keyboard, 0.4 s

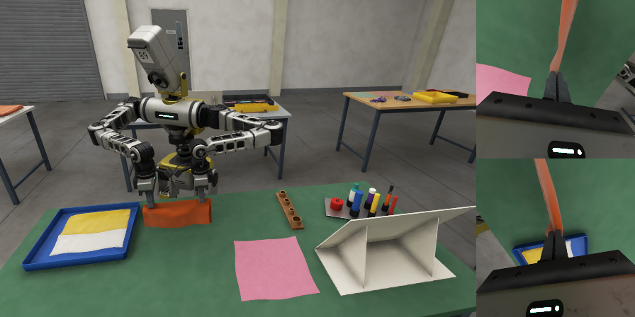R -315 577 781, 0 100 -1, 18 -1 -98, 2. L -133 577 816, 0 100 0, -19 0 98, 2. Base. Camera 738, 0 44 90, 100 -1 0

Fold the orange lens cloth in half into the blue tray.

R> a27 r34 s9 k2 x2 L> a28 r34 s10 k2 x2
